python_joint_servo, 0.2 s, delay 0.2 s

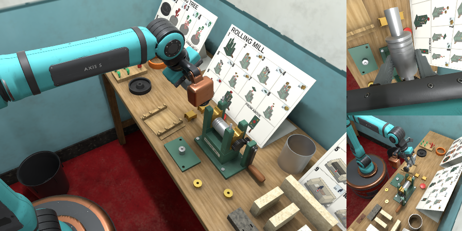R joints 9 -7 100 2 58 85, 690 -90 250, 48 -4 -88, 87 -7 48, 41. Camera 226 -553 800, 43 53 -73, 77 -64 0
arm.servo_j([0.154, -0.117, 1.748, 0.042, 1.009, 1.484])
arm.gripper.move(0.041)

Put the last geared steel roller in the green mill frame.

arm.servo_j([0.290, -0.070, 1.670, 0.089, 1.036, 1.388])
arm.gripper.move(0.031)
